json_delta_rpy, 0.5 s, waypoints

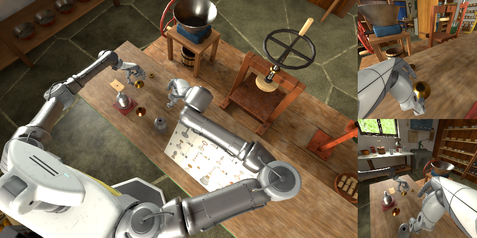R 562 -50 342, -21 45 -87, 90 43 0, 42, tips 12 11 131, 16 91 132, 7 47 80, -11 43 71. L 735 265 23, -27 -42 -87, -86 52 2, 37, tips 13 -14 128, 16 -88 129, 7 -47 80, -11 -43 71. Base. Camera 155 -298 1155, 37 18 -91, 44 -90 0

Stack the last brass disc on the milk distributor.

{"right": {"position": {"x": -0.1, "y": -0.3, "z": 0.0}, "thumb": {"thumb_x": -0.2, "thumb_y": -0.1, "thumb_z": 0.0}, "index": {"index_x": 0.5, "index_y": -0.6, "index_z": -0.3}, "middle": {"middle_x": 0.0, "middle_y": 0.0, "middle_z": -0.6}, "ring": {"ring_x": 0.0, "ring_y": 0.0, "ring_z": 0.1}}, "left": {"position": {"x": -6.9, "y": -10.8, "z": -20.9}, "rotation": {"roll": 0.0, "pitch": -0.1, "yaw": 0.0}, "grip": 0.29, "thumb": {"thumb_x": 1.1, "thumb_y": -4.9, "thumb_z": -5.8}, "index": {"index_x": 0.6, "index_y": 6.3, "index_z": -5.3}, "middle": {"middle_x": 0.0, "middle_y": 0.0, "middle_z": 0.1}, "ring": {"ring_x": 0.0, "ring_y": -0.7, "ring_z": 0.4}}}
